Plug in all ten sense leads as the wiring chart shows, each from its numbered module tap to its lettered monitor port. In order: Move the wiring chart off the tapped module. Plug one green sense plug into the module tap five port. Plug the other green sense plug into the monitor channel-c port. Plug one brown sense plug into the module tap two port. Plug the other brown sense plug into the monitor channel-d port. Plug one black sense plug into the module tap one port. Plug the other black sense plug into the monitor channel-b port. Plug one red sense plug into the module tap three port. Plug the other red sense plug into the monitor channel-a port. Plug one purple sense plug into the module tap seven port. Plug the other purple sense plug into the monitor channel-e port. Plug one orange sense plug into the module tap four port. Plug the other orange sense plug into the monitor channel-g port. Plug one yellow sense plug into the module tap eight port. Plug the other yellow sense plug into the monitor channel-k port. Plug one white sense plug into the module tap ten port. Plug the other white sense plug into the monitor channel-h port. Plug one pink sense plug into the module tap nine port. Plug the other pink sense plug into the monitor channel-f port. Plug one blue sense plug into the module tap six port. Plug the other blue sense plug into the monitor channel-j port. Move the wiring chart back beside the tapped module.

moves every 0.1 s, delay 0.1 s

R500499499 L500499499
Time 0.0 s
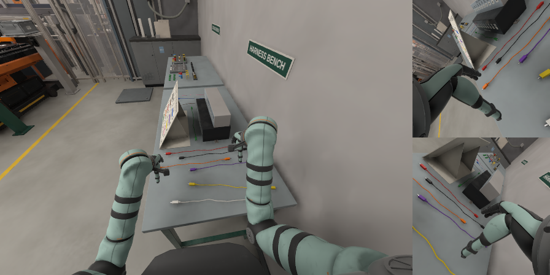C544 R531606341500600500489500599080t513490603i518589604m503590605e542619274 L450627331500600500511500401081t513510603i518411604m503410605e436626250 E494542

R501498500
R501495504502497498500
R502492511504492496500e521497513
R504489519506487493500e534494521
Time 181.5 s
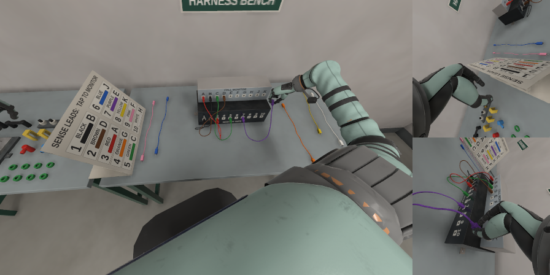C557 R574610375505598519403501523000t513531605i513550605m506538553e612581295 L372569304476597507470500405015t513480604i513441605m505464562e369536207 E474555

R437493509500486501500
R436497508500487501500e471507533
R438499508500487501500e467509532
R447505507500488501500e467510527
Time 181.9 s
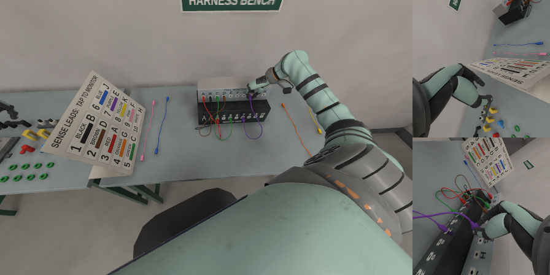C557 R547609379501598519400501503000t512531604i513550605m506538553e600582309 L373569304476597507470500405015t513480604i513441605m505464562e369535207 E474555

R459511506501490501500
R476514506501494501500
R490514507500497501500
R497513508
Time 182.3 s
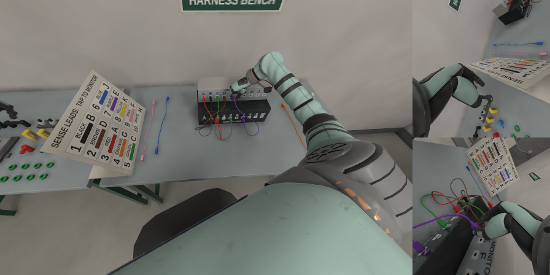C557 R535616383498598519400500492000t512531604i513550605m506538553e591586315 L373569304476597507470500405015t513480604i513441605m505464562e370535207 E474555

R500509508
R500505505
R500502502
hold
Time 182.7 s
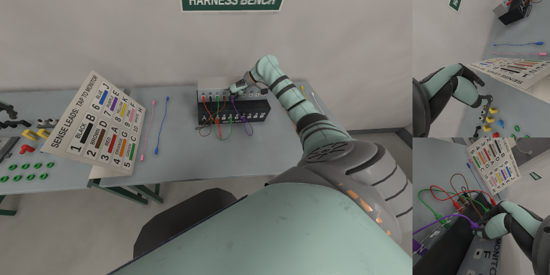C557 R535619385498598519400500492000t512531604i513550605m506538553e588587316 L373569304476597507470500405015t513480604i513441605m505464562e369535207 E474555

hold
hold
hold
R499499502500503500500t503514495
R498499504500505500500
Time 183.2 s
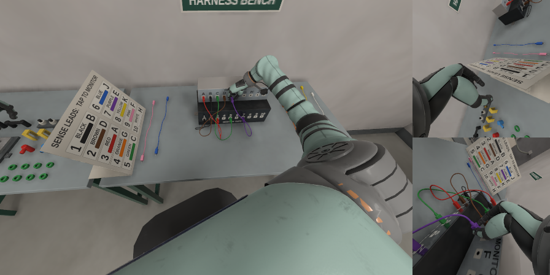C557 R535619385498598519400500493000t512531604i513550605m506538553e587587316 L373569304476597507470500405015t513480604i513441605m505464562e369535207 E474555

R499499505
R500499506500501500500
hold
hold
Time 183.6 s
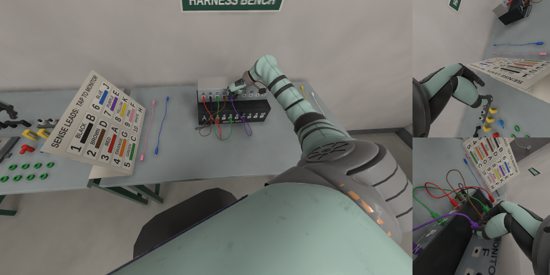C557 R534619388499598519400500497000t514531605i513550605m506538553e586587318 L373569304476597507470500405015t513480604i513441605m505464562e370535207 E474555

hold
hold
R502500503t502521491i504479491
R503500505t503531484i506471484
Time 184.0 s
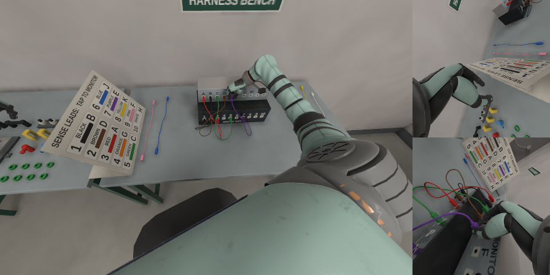C557 R534619388499598519400500497000t514531604i513550605m506538553e586587318 L373569304476597507470500405015t513480604i513441605m505464562e370535207 E474555

R503499505t503531483i507470483
R502499506
R503500507i506469482
R503501507
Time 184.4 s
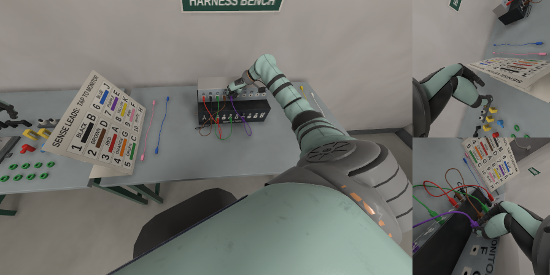C557 R534619390499598519400500497000t515533604i513550605m506538553e585587320 L372569304476597508470500405015t513480604i513441605m505464562e370536208 E474555

R504501507
R504501507
R503500506
R503499505
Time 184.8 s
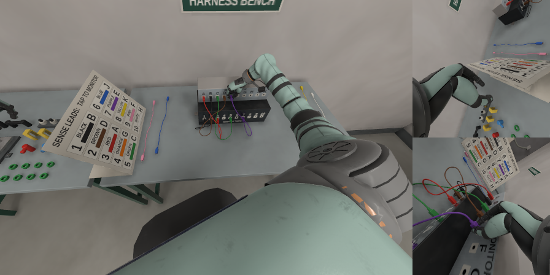C557 R534619391499598519400500497000t515533604i514551605m506538553e584586321 L373569304476597508470500405015t513480604i513441605m505464562e370535208 E474555

R502500505
R501500505t501529484
hold
R502500505
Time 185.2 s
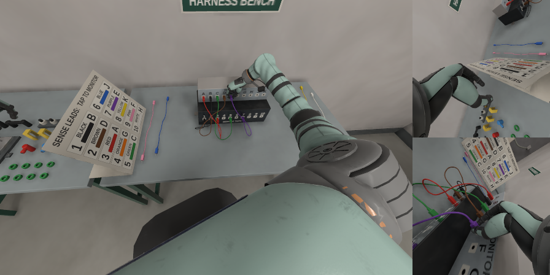C557 R534619392499598519400500497000t516533604i514550605m506538553e583586321 L372569304476597508470500405015t513480604i513441605m505464562e369536208 E474555

hold
hold
R502499501t500516494i502483493
R501498498500500500500t500501500i500500501
R501498499t501499500i500501500
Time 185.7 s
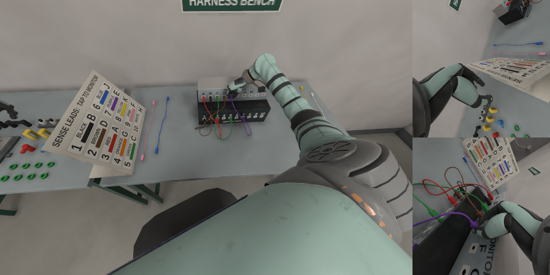C557 R534619390499598519400500496000t515531605i514551606m506538553e584586320 L372569304476597507470500405015t513480604i513441605m505464562e370535208 E474555

Rt501499500i500502500
R501498498t500499499i500502499
R501495497t500498499i500502499
R502484495500501500500t499489499i500508499m500499503
